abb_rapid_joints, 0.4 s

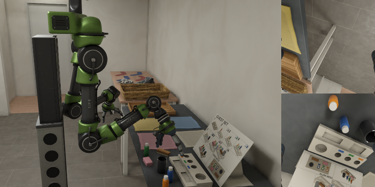R joints 0 -9 131 -35 -91 -123, 441 -283 1049, 18 1 -98, -43 90 -7, 126, tips 0 -75 146, 12 74 147, -12 74 147. L joints 33 -23 126 -28 -108 -33, 281 427 949, 33 35 -88, -94 6 -33, 126, tips 0 75 145, 12 -74 147, -12 -74 147. Torso joints 748. Base. Camera -13 -1257 1632, 28 92 -28, 96 -28 3
T_ROB_R: MoveAbsJ [0.0,-9.1,131.1,-35.0,-91.0,-123.1], vmax, fine, tool0;
T_ROB_R: g_MoveTo 126.1;
T_ROB_R: Set_thumb [0.0,-74.9,145.6];
T_ROB_R: Set_index [11.5,73.7,146.7];
T_ROB_R: Set_middle [-11.5,73.7,146.7];
T_ROB_L: MoveAbsJ [33.0,-23.2,125.8,-28.0,-108.4,-33.4], vmax, fine, tool0;
T_ROB_L: g_MoveTo 126.1;
T_ROB_L: Set_thumb [0.0,75.2,145.4];
T_ROB_L: Set_index [11.5,-74.1,146.5];
T_ROB_L: Set_middle [-11.5,-74.1,146.5];
Set_torso [748.4];
Set_base [0.0,0.0,0.0];

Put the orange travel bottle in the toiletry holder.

T_ROB_R: MoveAbsJ [1.5,-6.8,130.6,-32.2,-95.3,-135.1], vmax, fine, tool0;
T_ROB_R: Set_thumb [0.0,-74.8,145.6];
T_ROB_R: Set_index [11.5,73.6,146.8];
T_ROB_R: Set_middle [-11.5,73.6,146.8];
